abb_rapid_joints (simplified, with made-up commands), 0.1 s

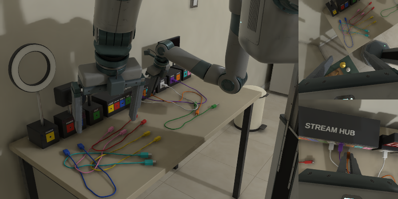R joints -6 14 36 108 12 -90 8, 402 -589 820, 27 -23 -94, -63 -78 1, 13. L joints -62 136 38 128 79 -34 19, 507 188 1072, 15 -31 -94, -89 -45 0, 128. Torso joints 874. Base. Camera 397 848 1425, 1 -91 -41, -100 -1 0
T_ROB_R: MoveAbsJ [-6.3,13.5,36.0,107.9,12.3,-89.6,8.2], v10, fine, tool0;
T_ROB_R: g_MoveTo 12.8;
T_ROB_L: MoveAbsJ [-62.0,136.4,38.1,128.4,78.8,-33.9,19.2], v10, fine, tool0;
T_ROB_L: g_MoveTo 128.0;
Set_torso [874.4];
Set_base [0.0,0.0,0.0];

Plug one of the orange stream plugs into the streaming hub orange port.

T_ROB_R: MoveAbsJ [-5.9,13.6,35.8,106.5,11.9,-88.3,8.2], v80, fine, tool0;
T_ROB_R: g_MoveTo 0.0;
T_ROB_L: MoveAbsJ [-62.0,136.3,38.1,128.4,78.7,-33.9,19.2], v10, fine, tool0;
Set_base [0.1,-0.1,0.0];
